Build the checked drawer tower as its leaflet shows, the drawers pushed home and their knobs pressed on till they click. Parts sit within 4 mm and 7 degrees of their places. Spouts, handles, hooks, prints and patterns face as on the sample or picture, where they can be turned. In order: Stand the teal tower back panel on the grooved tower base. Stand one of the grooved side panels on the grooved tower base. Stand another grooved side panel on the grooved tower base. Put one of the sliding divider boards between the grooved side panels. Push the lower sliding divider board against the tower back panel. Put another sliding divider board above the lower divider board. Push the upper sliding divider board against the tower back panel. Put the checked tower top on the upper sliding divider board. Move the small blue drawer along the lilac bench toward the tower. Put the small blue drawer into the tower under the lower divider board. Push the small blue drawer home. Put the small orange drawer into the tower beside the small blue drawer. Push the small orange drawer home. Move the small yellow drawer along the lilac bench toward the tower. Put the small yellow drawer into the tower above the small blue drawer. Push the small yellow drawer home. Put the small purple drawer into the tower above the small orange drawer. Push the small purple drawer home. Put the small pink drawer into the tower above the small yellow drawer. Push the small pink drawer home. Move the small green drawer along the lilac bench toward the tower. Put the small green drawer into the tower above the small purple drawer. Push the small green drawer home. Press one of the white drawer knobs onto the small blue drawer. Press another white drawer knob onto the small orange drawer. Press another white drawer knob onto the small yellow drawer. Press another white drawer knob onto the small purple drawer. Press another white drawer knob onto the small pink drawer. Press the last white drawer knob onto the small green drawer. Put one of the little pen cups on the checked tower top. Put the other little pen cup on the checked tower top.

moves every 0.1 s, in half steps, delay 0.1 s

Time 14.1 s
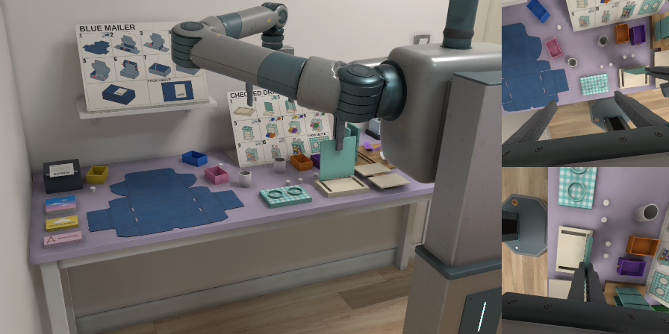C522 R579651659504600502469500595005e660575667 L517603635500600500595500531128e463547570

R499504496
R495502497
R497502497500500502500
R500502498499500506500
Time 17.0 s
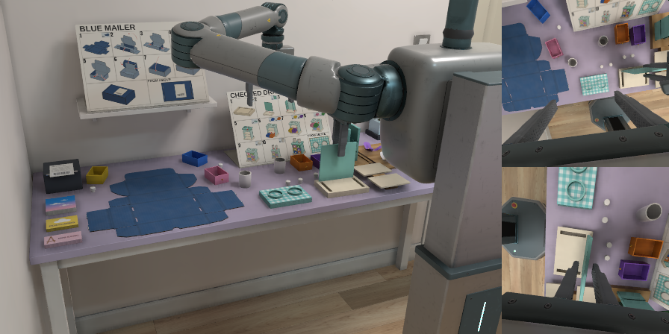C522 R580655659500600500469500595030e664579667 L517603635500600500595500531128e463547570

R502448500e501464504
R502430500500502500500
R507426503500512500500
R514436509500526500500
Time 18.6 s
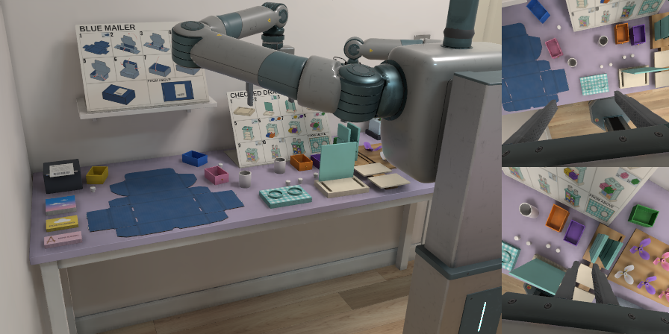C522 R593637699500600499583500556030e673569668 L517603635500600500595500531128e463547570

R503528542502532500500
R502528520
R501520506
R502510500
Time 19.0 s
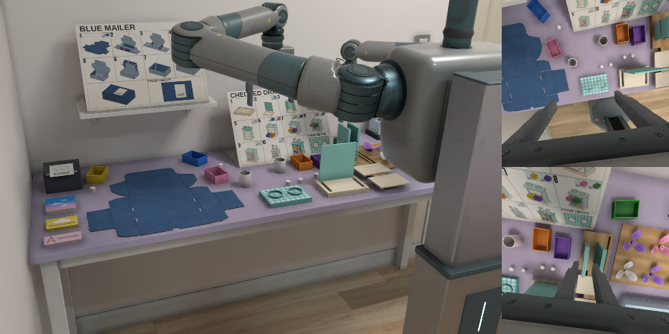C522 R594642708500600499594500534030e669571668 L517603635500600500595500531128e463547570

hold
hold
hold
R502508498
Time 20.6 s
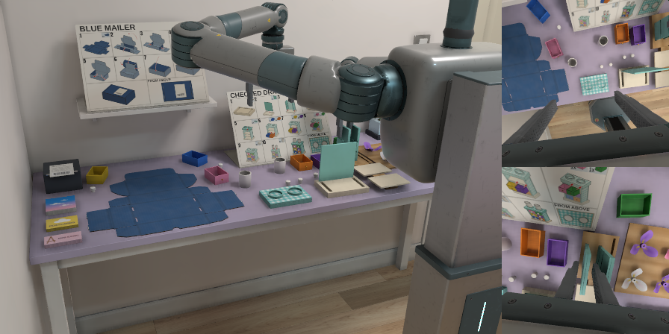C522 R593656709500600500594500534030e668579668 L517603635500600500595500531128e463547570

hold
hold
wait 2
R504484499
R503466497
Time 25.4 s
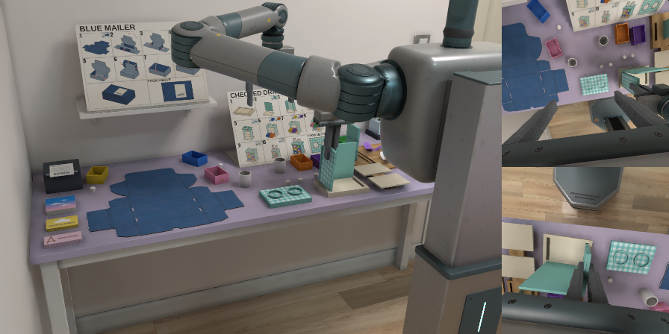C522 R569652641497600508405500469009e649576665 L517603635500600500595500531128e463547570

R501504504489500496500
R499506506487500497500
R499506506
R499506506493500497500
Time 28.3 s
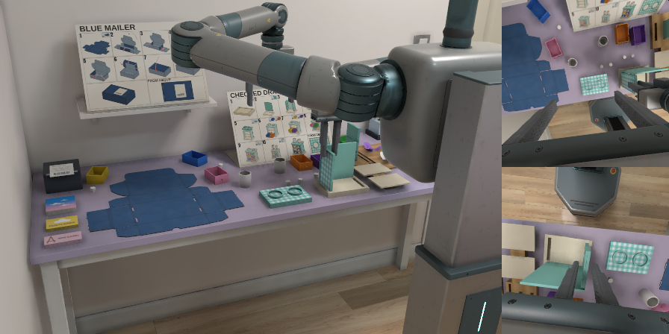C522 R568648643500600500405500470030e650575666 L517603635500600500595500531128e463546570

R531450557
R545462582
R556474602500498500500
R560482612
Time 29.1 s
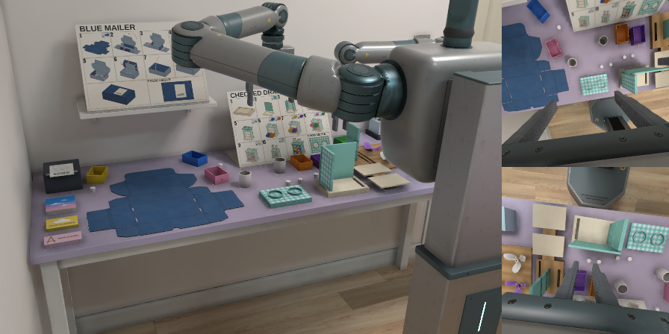C522 R582636672500600499405500468030e668567668 L517603635500600500595500531128e463547570

R563494615502498500500
R563496615
R562502613502498500500
R560508610
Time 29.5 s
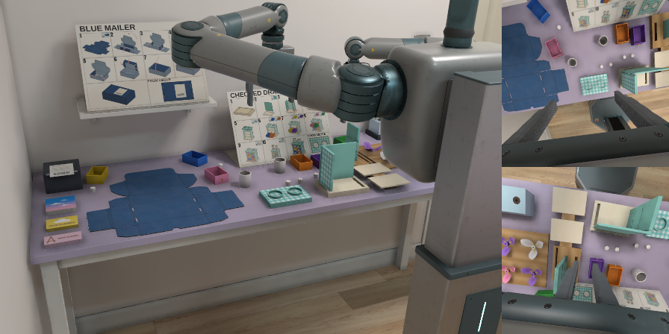C522 R594635695500600499406499467030e676567668 L517603635500600500595500531128e463547570

R552520593502498500500
R539528573
R524534544
R513532520
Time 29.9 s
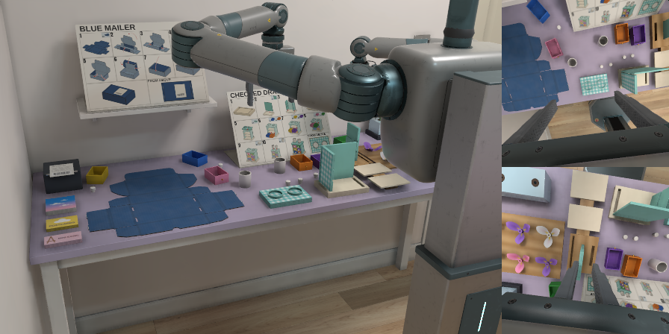C522 R602638709500600499406499466030e677568668 L517603635500600500595500531128e463547570

R505522505
hold
hold
hold
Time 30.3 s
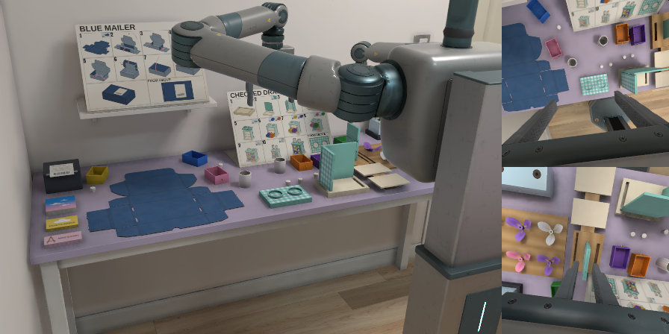C522 R604643712500600500406500466030e677570668 L517603635500600500595500531128e463546570

hold
hold
R499498496
hold
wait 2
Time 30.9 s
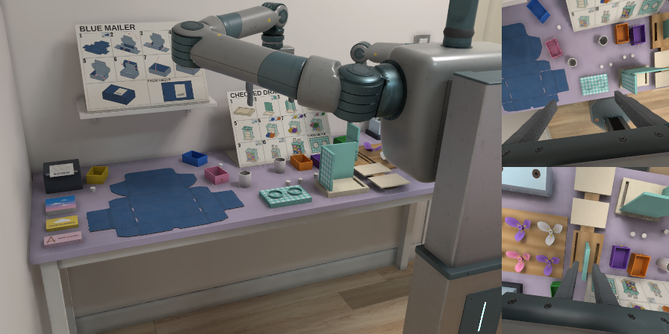C522 R603643712500600500406500466030e677570668 L517603635500600500595500531128e463547570

R502508498500498500500
R500520498
R500538498
R502550498
R502552498
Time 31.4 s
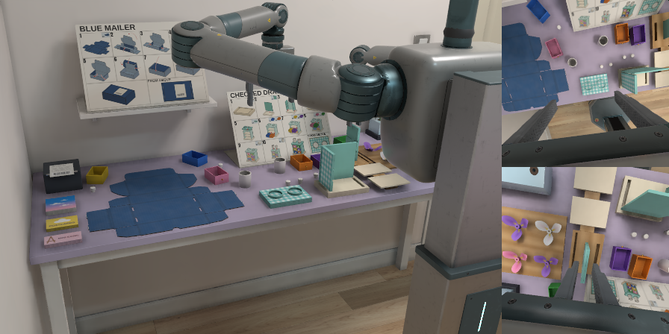C522 R603647712500600500406500465030e676572668 L517603635500600500595500531128e463547570

R502546498
R502532498
R504518499
hold
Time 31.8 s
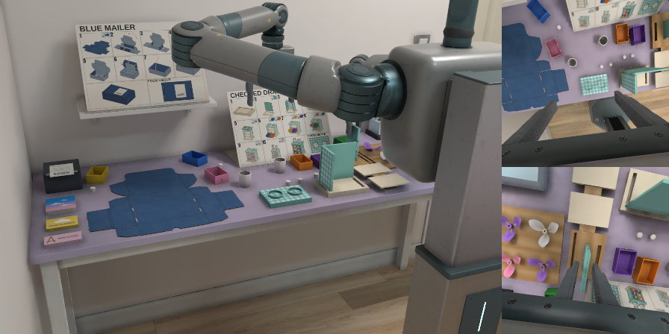C522 R603655712500600500406500465030e675577668 L517603635500600500595500531128e463547570

R502502498
hold
R502498498500500502470
hold
hold
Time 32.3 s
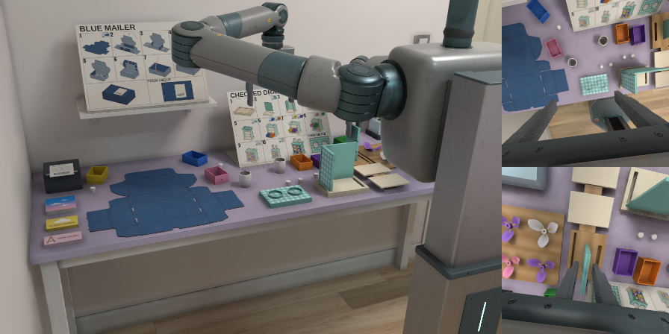C522 R603656712500600500406500465016e676577668 L517603635500600500595500531128e463547570

R502498498
hold
hold
R502486498
R502470498
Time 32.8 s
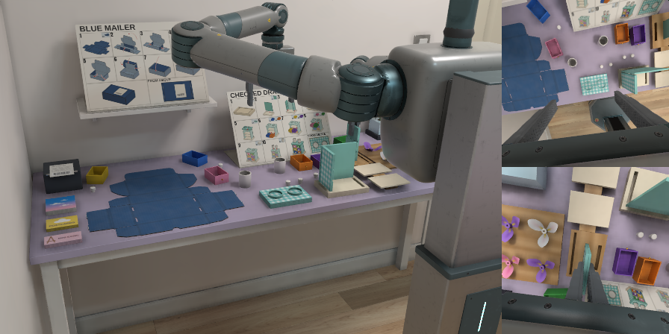C522 R603656712499600500406500465009e676578668 L517603635500600500595500531128e463547570

R501444496
R501428487
R501428461
R501444430500500500500
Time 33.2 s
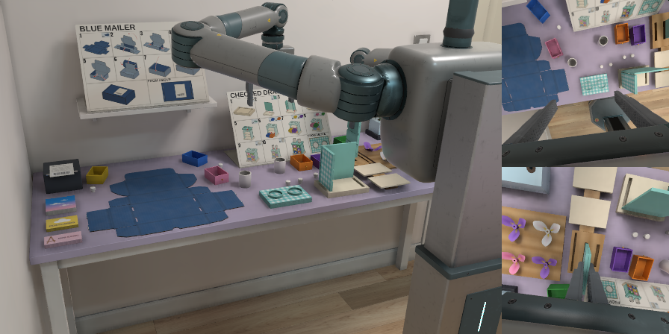C522 R603645710499600500406499465009e678572668 L517603635500600500595500531128e463546570

R502460399502500500500e538478497
R501472379e538482497
R503486366500502500500
R503500360500502500500
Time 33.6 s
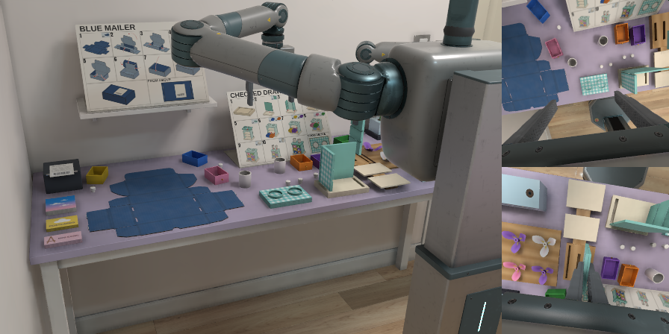C522 R603640691499600502406500466009e686568668 L517603635500600500595500531128e463547570

R504502362500502502500
R503506360500502502500
R503508360500502502500
R502512364502502500500
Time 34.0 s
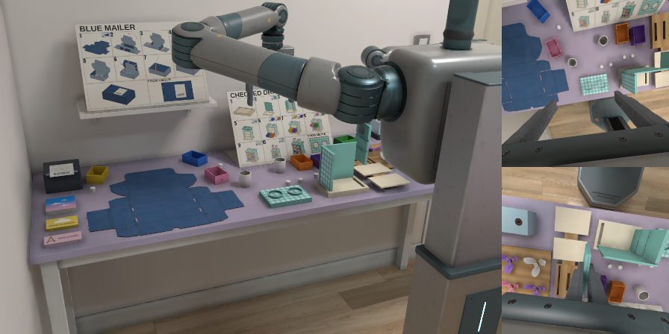C522 R603641670498600504406500467009e689569667 L517603635500600500595500531128e463547570

R492522381502502502500
R483530405504504501500
R477534446502504502500
R479532480502504502500
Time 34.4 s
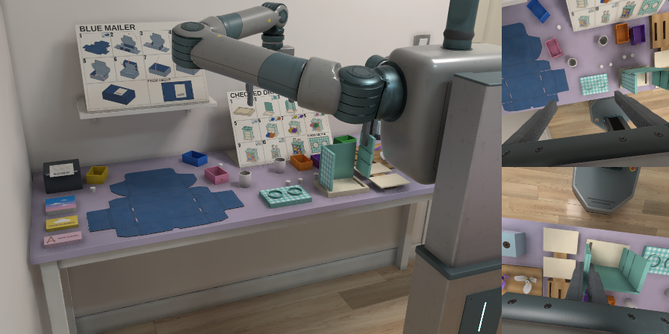C522 R601645651498600507405500468009e686572667 L517603635500600500595500531128e463547570

R484528504
R492522510
R497514507
hold
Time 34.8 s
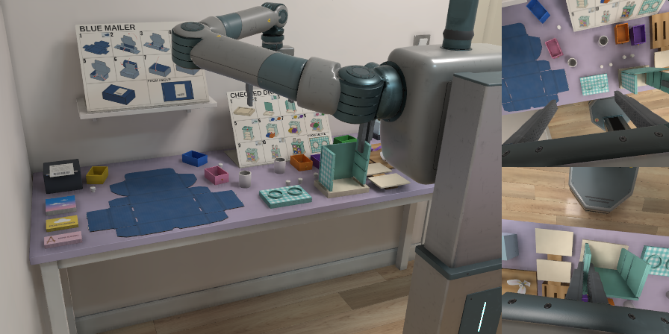C522 R599650651498600507405500470009e682576668 L517603635500600500595500531128e463547570

R502500500
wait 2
R502500500
R502502500500498500500
R502504500
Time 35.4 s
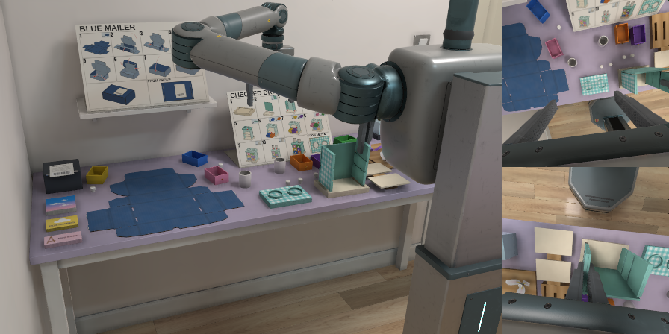C522 R598650651497600507405500470009e682576668 L517603635500600500595500531128e463547570

R502504500
R502506498
R503506497
R505504493
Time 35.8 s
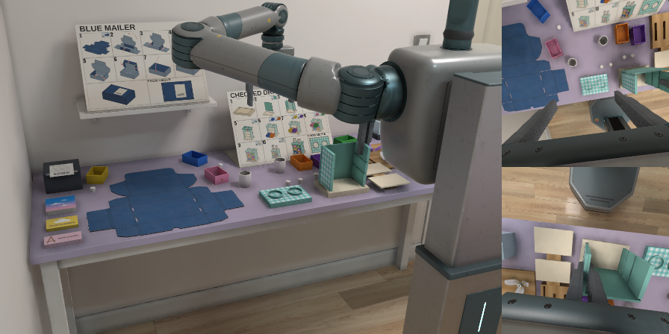C522 R598652651498600507405500469009e682577667 L517603635500600500595500531128e463547570

R504502491
R503502495498500498500
R502502500493500497500
R501504504489500496500
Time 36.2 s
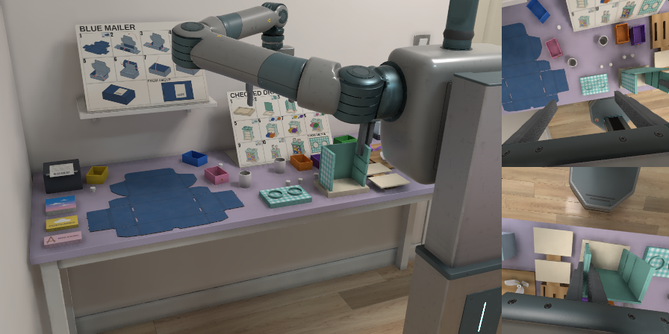C522 R599652651498600508405500469009e682577667 L517603635500600500595500531128e463547570

R499506506487500497500e494498499
R499506506489500496500
R499506506
hold
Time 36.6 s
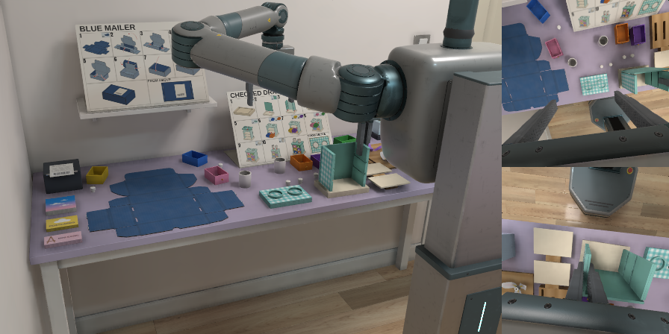C522 R598653652500600501405500469009e682577667 L517603635500600500595500531128e463547570

hold
hold
R502508500
R502514500500500500500
R502524500
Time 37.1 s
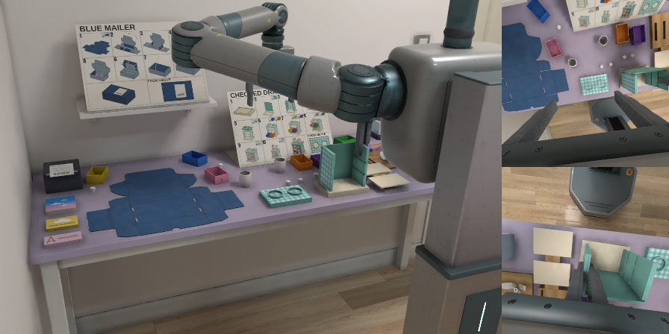C522 R598654653500600500405500469009e681577667 L517603635500600500595500531128e463547570

R502528500
R502530500
R502528500
hold
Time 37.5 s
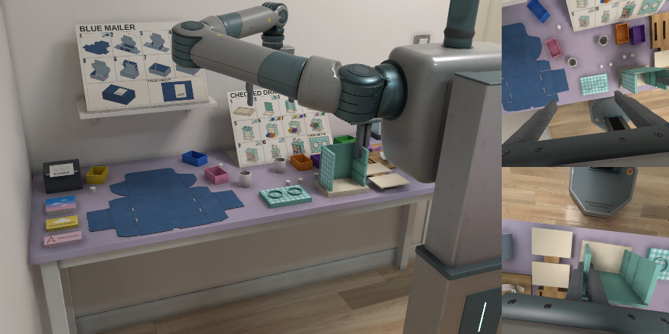C522 R598656653500600500405500469009e681579667 L517603634500600500595500531128e463547570

hold
hold
R504514499
R504504499500500500521
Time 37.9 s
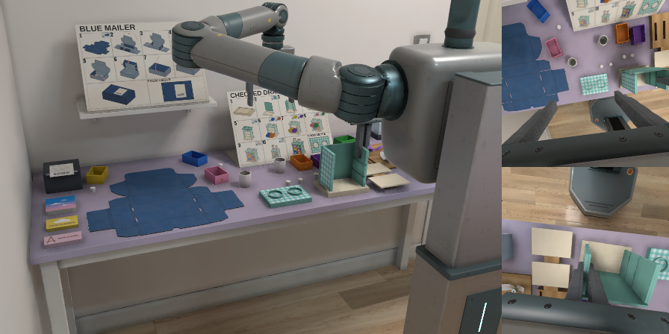C522 R598656653500600500405500469009e681579667 L517603634500600500595500531128e463547570

R504500499
hold
hold
R501492496
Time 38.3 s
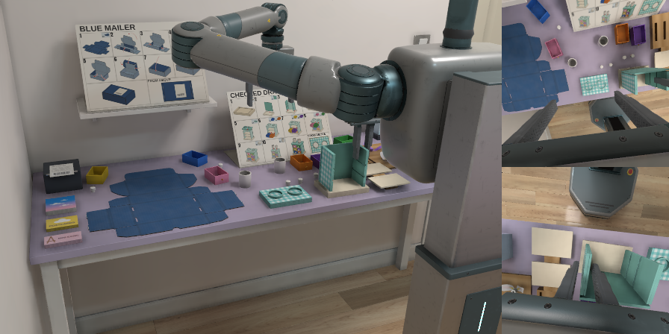C522 R598656653500600500405500469030e681579667 L517603635500600500595500531128e463547570

R502484498
R500472500
R500448500
R502432500500502500500
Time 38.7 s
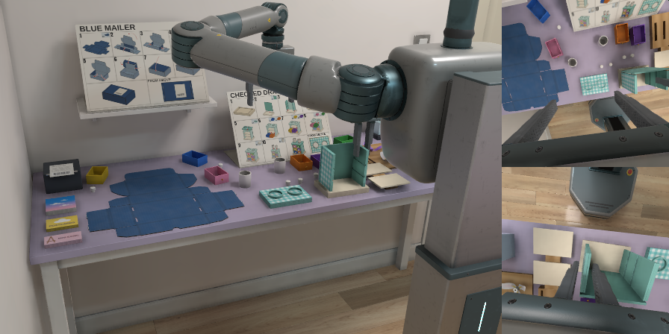C522 R598652653500600500405500469030e681576668 L517603635500600500595500531128e463547570

R512428499500510500500
R525442501500520500540
R544460506500542500540
R564476510500560500540
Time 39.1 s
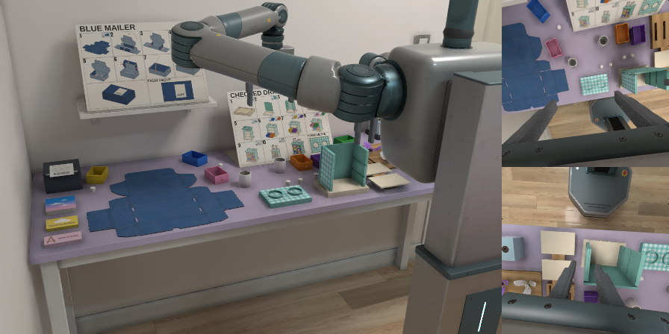C522 R601641653500600501402500480070e685570668 L517603635500600500595500531128e463547570

R576488511500576500524
R581498513498582500500
R576518509498584500500e580512482
R570540509500584500500e567524481
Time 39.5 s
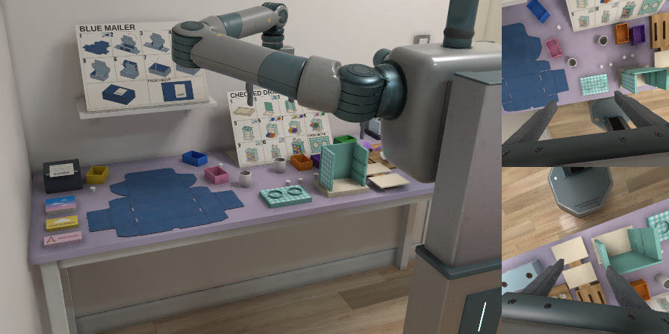C522 R613640656500600500402500521094e695570666 L517603635500600500595500531128e463547570

R559570505500584500500e559538480
R550592503500584500500e547558479
R538602497500584500500e532568480
R529600491500582500500e525566482
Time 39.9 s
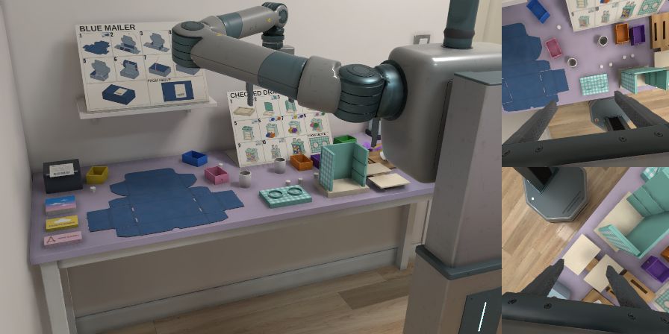C522 R624655657500600500430500571094e708579661 L517603635500600500595500531128e463547570

R518592488500574500500
R511582487500562500500
R506564490502540500500
R503546495502520500500
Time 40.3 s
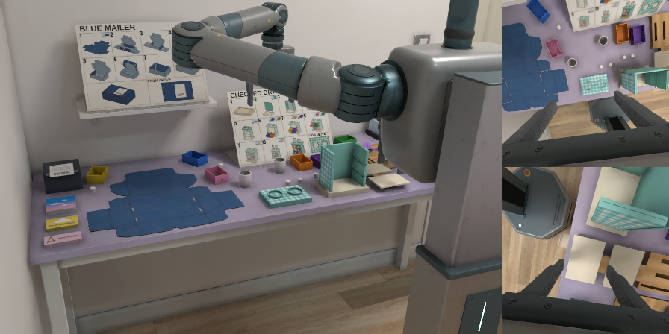C522 R626669655500600500460501592094e710587659 L517603635500600500595500531128e463547570

R502524498
R500510498
R500500498500500502500
hold
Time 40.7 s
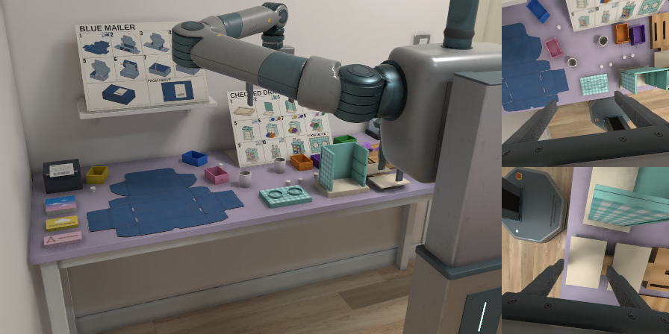C522 R626673655500600500465500594094e709591658 L517603635500600500595500531128e463547570

hold
R502508498500500500500
R502516498
R502526498
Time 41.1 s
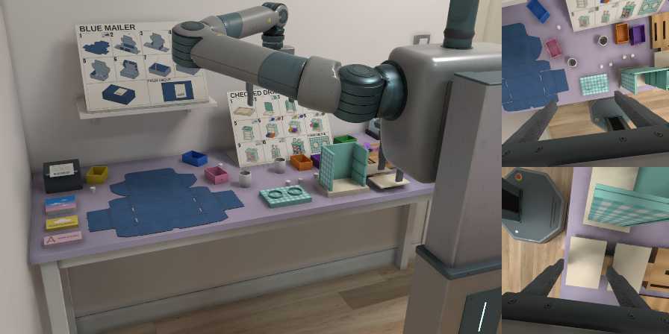C522 R626675655500600500465500594094e710592658 L517603635500600500595500531128e463547570

R500528500
R500522500
R500514498
R502506498
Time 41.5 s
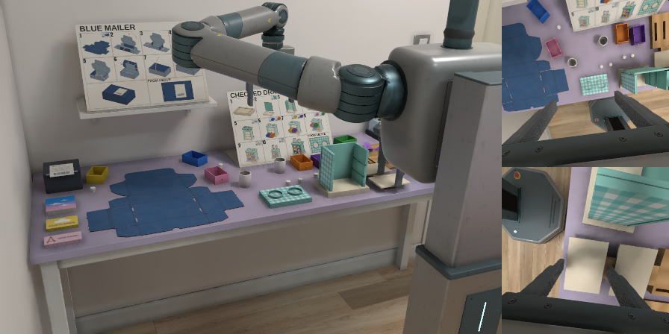C522 R626679655500600500465500594094e709594658 L517603635500600500595500531128e463547570

hold
hold
R502498498500500500460
R502498498500500500460
